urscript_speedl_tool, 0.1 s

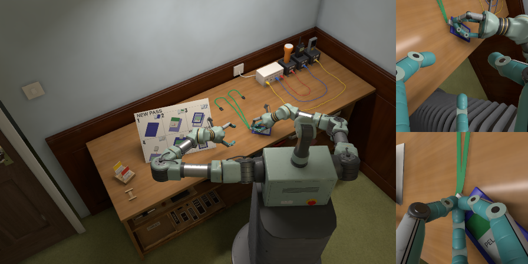R 243 1547 1389, -69 70 18, 68 71 -18, 2, tips 0 -13 147, 7 -2 145, -7 -2 145. L 82 1400 1215, 68 54 50, 43 -84 32, 81, tips 0 48 147, 42 -24 147, -42 -24 147. Base. Camera 1569, -5 75 66, 100 7 0

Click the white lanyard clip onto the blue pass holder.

speedl(in_tool([0.004, -0.044, -0.044, 0.00, 0.00, 0.00]), a=5) # right
rq_move(221) # right
set_thumb([0.000, -0.011, -0.001]) # right
set_index([0.019, 0.015, 0.002]) # right
set_middle([-0.017, 0.022, 0.001]) # right
speedl(in_tool([0.000, 0.000, 0.000, 0.00, 0.00, 0.00]), a=5) # left
rq_move(111) # left
set_thumb([0.000, 0.000, 0.000]) # left
set_index([0.000, 0.000, 0.000]) # left
set_middle([0.000, 0.000, 0.000]) # left
set_base([0.000, 0.000, 0.00])
